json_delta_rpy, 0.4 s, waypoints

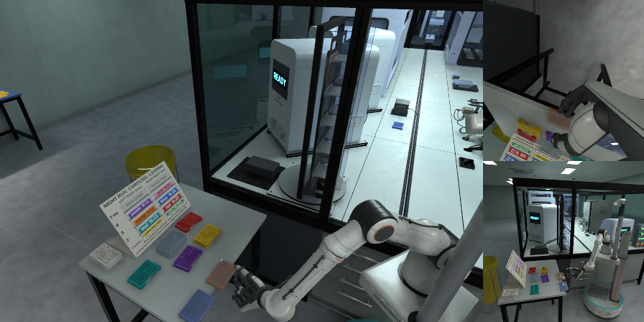R 428 597 54, 97 23 0, 1 -1 -100, 50, tips 21 31 177, 34 102 178, 9 102 178, -14 57 94, -31 55 85. Base. Camera -278 897 1094, 77 -35 -53, -42 -91 -1

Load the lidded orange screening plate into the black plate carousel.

{"arm": {"position": {"x": 4.1, "y": 1.0, "z": -3.4}, "rotation": {"roll": 0.2, "pitch": 0.4, "yaw": 0.6}, "thumb": {"thumb_x": 0.1, "thumb_y": -0.1, "thumb_z": 0.0}, "index": {"index_x": 0.0, "index_y": 0.1, "index_z": 0.1}, "middle": {"middle_x": 0.0, "middle_y": -0.1, "middle_z": 0.0}, "ring": {"ring_x": 0.1, "ring_y": 0.2, "ring_z": -0.4}, "little": {"little_x": 0.3, "little_y": 0.5, "little_z": -0.6}}}
